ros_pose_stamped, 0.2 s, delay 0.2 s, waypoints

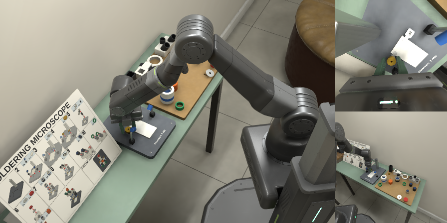R 245 542 27, 1 0 -100, 1 -100 0, 30. Base. Camera -687 505 1236, 63 -8 -77, -13 -99 -1
pose: {position: {x: 0.2447, y: 0.5419, z: 0.0267}, orientation: {x: -1.000, y: -0.007, z: -0.003, w: 0.000}}
gripper: {position: 0.0300}
base: {forward: 0.0000, left: 0.0000, turn_left: 0.000}

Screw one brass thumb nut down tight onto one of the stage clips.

pose: {position: {x: 0.2453, y: 0.5418, z: 0.0273}, orientation: {x: -0.966, y: -0.257, z: -0.003, w: 0.001}}
base: {forward: -0.0005, left: 0.0000, turn_left: 0.000}
